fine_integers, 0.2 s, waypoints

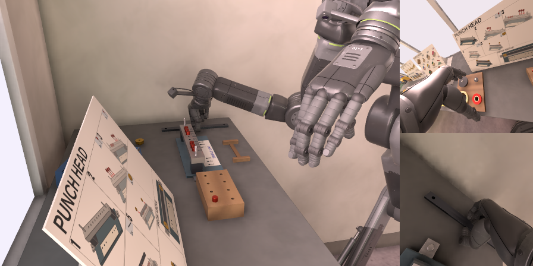R 186 -643 -4, 0 0 -100, -39 -92 0, 12, tips 17 27 106, 18 64 108, 7 44 74, -10 40 66, -22 39 59. L 413 25 259, 0 0 -100, -100 0 0, 96, tips 15 12 123, 21 -106 124, 4 -106 125, -13 -107 122, -28 -104 102. Base. Camera 810 281 462, -53 -75 -40, -82 58 -1
18643,-64273,-398,-30781,6279,-25,1219,1681,2700,10616,1754,6450,10761,667,4388,7383,-990,3985,6577,-2153,3890,5933,41316,2531,25853,-22214,22208,37,9600,1501,1196,12309,2112,-10564,12424,399,-10617,12530,-1256,-10692,12154,-2816,-10435,10223,0,0,0

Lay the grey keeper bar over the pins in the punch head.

18647,-64299,-416,-30781,6279,-26,771,1781,3000,10616,1854,5950,10761,667,4390,7393,-997,4037,6553,-2111,3940,5901,41329,2522,25848,-22217,22210,24,9600,1500,1195,12309,2112,-10563,12425,399,-10616,12531,-1257,-10692,12153,-2817,-10434,10224,4,-1,2
